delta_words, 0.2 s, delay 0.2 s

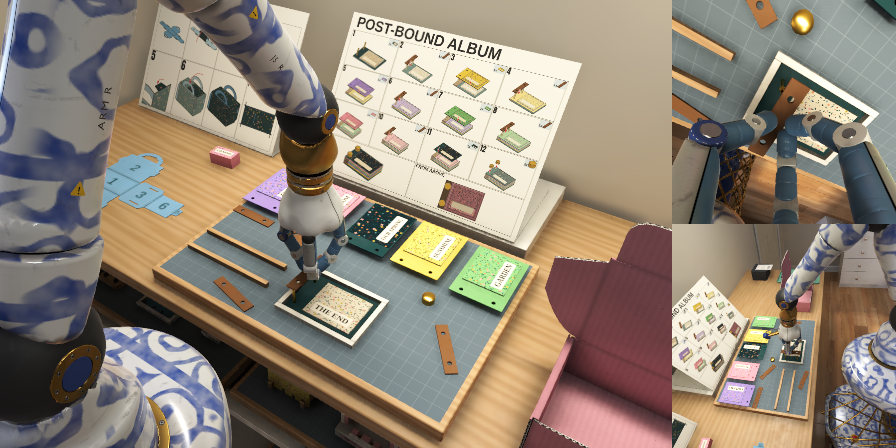R -33 573 606, 0 100 0, 83 0 -56, 6, tips 0 -15 146, 8 5 144, -5 6 145. Base. Camera 658, 0 63 78, 100 0 0

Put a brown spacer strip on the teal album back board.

R left 6 down 4 away 3 tipaway 0 close 6t500505498i498499498m504495497
